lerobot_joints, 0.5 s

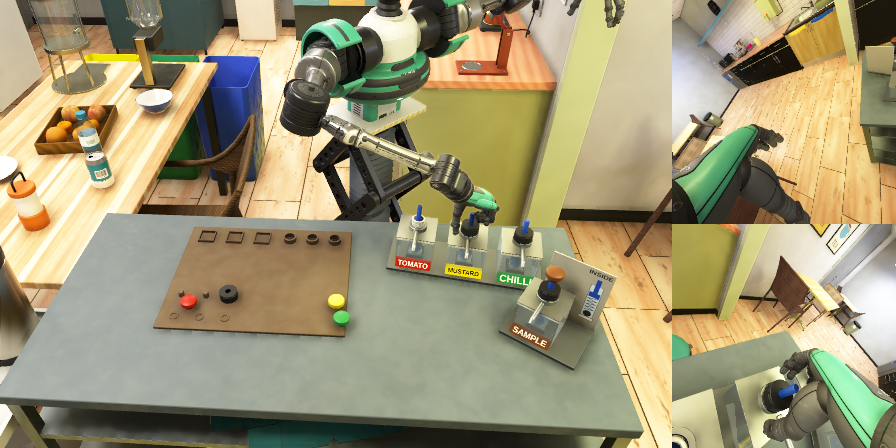R joints 102 54 -115 91 129 -46 -59, 503 -175 132, 2 3 -100, 26 97 3, 67, tips 15 5 125, 24 87 125, 6 87 125, -10 40 66, -22 39 60. L joints 110 86 -61 109 92 -100 23, 381 400 464, 0 0 -100, -100 0 0, 96, tips 15 12 123, 21 -106 124, 4 -106 125, -13 -107 122, -28 -104 102. Torso joints 339. Base. Camera 1083 -1080 985, -59 49 -64, 65 76 -1
{"right_j1.pos": 101.8, "right_j2.pos": 54.2, "right_j3.pos": -115.3, "right_j4.pos": 91.4, "right_j5.pos": 129.3, "right_j6.pos": -45.6, "right_j7.pos": -58.5, "right_grip.pos": 70, "right_thumb_x.pos": 15.3, "right_thumb_y.pos": 4.7, "right_thumb_z.pos": 124.7, "right_index_x.pos": 23.9, "right_index_y.pos": 86.6, "right_index_z.pos": 125.4, "right_middle_x.pos": 6.3, "right_middle_y.pos": 86.6, "right_middle_z.pos": 125.2, "right_ring_x.pos": -10.1, "right_ring_y.pos": 40.3, "right_ring_z.pos": 65.9, "right_little_x.pos": -21.6, "right_little_y.pos": 39.2, "right_little_z.pos": 59.8, "left_j1.pos": 110.2, "left_j2.pos": 86.0, "left_j3.pos": -61.3, "left_j4.pos": 108.6, "left_j5.pos": 91.9, "left_j6.pos": -99.5, "left_j7.pos": 22.5, "left_grip.pos": 100, "left_thumb_x.pos": 15.1, "left_thumb_y.pos": 12.0, "left_thumb_z.pos": 123.1, "left_index_x.pos": 21.1, "left_index_y.pos": -105.7, "left_index_z.pos": 124.2, "left_middle_x.pos": 4.0, "left_middle_y.pos": -106.2, "left_middle_z.pos": 125.3, "left_ring_x.pos": -12.5, "left_ring_y.pos": -106.9, "left_ring_z.pos": 121.6, "left_little_x.pos": -28.1, "left_little_y.pos": -104.4, "left_little_z.pos": 102.2, "t1.pos": 338.8, "forward.pos": 0.0, "left.pos": 0.0, "turn_left.pos": 0.0}

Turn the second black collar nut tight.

{"right_j1.pos": 101.8, "right_j2.pos": 54.2, "right_j3.pos": -115.3, "right_j4.pos": 91.3, "right_j5.pos": 129.3, "right_j6.pos": -45.7, "right_j7.pos": -58.5, "right_grip.pos": 55, "right_thumb_x.pos": 15.3, "right_thumb_y.pos": 10.1, "right_thumb_z.pos": 124.7, "right_index_x.pos": 23.8, "right_index_y.pos": 77.1, "right_index_z.pos": 125.4, "right_middle_x.pos": 6.2, "right_middle_y.pos": 77.2, "right_middle_z.pos": 125.2, "right_ring_x.pos": -10.2, "right_ring_y.pos": 40.2, "right_ring_z.pos": 65.7, "right_little_x.pos": -21.3, "right_little_y.pos": 38.6, "right_little_z.pos": 59.5, "left_j1.pos": 110.1, "left_j2.pos": 86.0, "left_j3.pos": -61.3, "left_j4.pos": 108.6, "left_j5.pos": 91.8, "left_j6.pos": -99.5, "left_j7.pos": 22.5, "left_grip.pos": 100, "left_thumb_x.pos": 15.1, "left_thumb_y.pos": 12.0, "left_thumb_z.pos": 123.1, "left_index_x.pos": 21.1, "left_index_y.pos": -105.7, "left_index_z.pos": 124.2, "left_middle_x.pos": 4.0, "left_middle_y.pos": -106.2, "left_middle_z.pos": 125.3, "left_ring_x.pos": -12.5, "left_ring_y.pos": -106.9, "left_ring_z.pos": 121.6, "left_little_x.pos": -28.1, "left_little_y.pos": -104.4, "left_little_z.pos": 102.2, "t1.pos": 338.8, "forward.pos": -0.1, "left.pos": -0.2, "turn_left.pos": 0.0}
